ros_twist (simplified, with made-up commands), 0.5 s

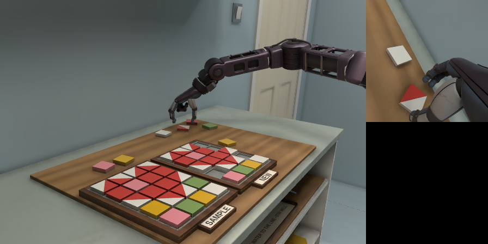R 580 -419 47, 0 0 -100, 100 -9 0, 50, tips 12 8 105, 20 71 105, 5 71 106, -8 34 55, -18 33 50. Base. Camera 581 711 360, 0 -96 -27, -100 -1 4

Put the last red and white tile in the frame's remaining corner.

twist: {linear: {x: 0.002, y: -0.001, z: -0.037}, angular: {x: 0.00, y: 0.00, z: 0.00}}
gripper: {position: 0.041}
thumb: {thumb_x: 0.000, thumb_y: 0.011, thumb_z: 0.000}
index: {index_x: 0.000, index_y: -0.010, index_z: 0.000}
middle: {middle_x: 0.000, middle_y: -0.011, middle_z: 0.000}
ring: {ring_x: 0.000, ring_y: 0.000, ring_z: 0.000}
little: {little_x: 0.000, little_y: 0.000, little_z: 0.000}
cmd_vel: {linear: {x: 0.000, y: 0.000}, angular: {z: 0.000}}
